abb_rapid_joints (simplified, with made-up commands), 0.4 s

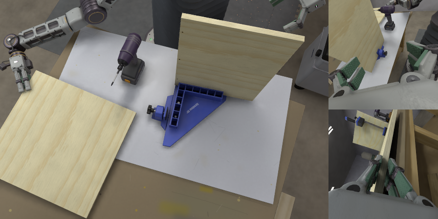R joints -9 42 104 40 -93 89 -8, 158 -949 44, 98 -18 -6, -6 -1 -100, 18. L joints 63 35 -41 100 111 -86 137, 525 18 340, -17 -79 -59, -97 23 -3, 112. Torso joints 403. Camera 877 -660 1207, -27 16 -95, 50 87 0
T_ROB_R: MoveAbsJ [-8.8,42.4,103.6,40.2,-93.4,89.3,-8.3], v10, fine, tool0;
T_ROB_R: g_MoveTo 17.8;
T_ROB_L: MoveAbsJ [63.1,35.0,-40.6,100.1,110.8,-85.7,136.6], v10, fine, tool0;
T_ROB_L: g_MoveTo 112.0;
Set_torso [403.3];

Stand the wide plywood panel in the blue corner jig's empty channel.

T_ROB_R: MoveAbsJ [-8.7,37.9,100.2,63.3,-96.6,88.0,2.1], v300, fine, tool0;
T_ROB_R: g_MoveTo 0.0;
T_ROB_L: MoveAbsJ [62.9,35.2,-40.5,100.3,110.9,-85.6,136.5], v10, fine, tool0;
Set_torso [404.6];
